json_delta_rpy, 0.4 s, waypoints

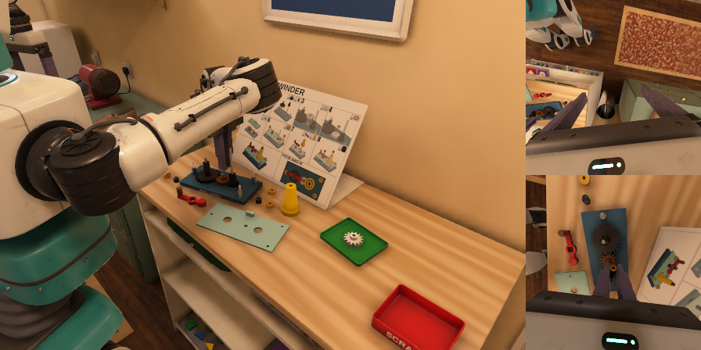R 541 -102 918, 0 0 -100, 97 -26 0, 15. L 362 369 1133, 0 0 -100, 0 100 0, 128. Base. Camera -193 -625 1454, 74 40 -54, 46 -89 -3

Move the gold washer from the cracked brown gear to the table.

{"right": {"position": {"x": 41.4, "y": -19.6, "z": -17.2}, "rotation": {"roll": -0.2, "pitch": -0.2, "yaw": -46.3}, "grip": 0.10}, "left": {"position": {"x": 0.2, "y": -0.1, "z": -0.1}}}
